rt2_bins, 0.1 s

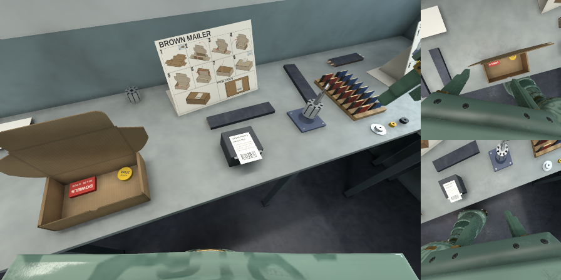R 386 -364 372, 17 3 -98, 18 -98 0, 60. L 337 459 369, 20 -3 -98, -17 -99 0, 90. Base. Head 0 55. Camera 126 -3 600, 57 0 -82, 0 -100 0

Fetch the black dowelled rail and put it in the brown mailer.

0 128 128 128 128 128 128 116 128 128 128 128 128 128 46 129 126 127 128 128
